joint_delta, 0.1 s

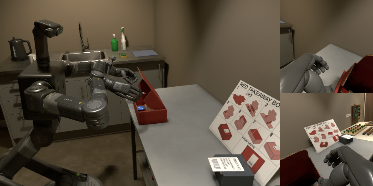R joints 93 39 -81 135 27 -109 147, 494 -116 1052, 69 37 -62, 58 -80 17, 41, tips 15 19 124, 21 75 126, 4 75 125, -12 75 122, -27 77 109. L joints 72 51 -63 135 23 -96 135, 508 176 1012, 63 -43 -64, -61 -79 -7, 43, tips 15 -18 124, 21 -76 125, 4 -76 125, -12 -76 121, -27 -78 109. Torso joints 240. Base. Camera 382 -1201 1530, 11 91 -40, 99 -13 -3

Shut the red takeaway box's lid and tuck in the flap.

R560501481504497526421504t500497500i500503500m500502500r500502500l500501500 L505597498473543678400506t500502500i500497500m500497500r500497500l500497500 B500500500
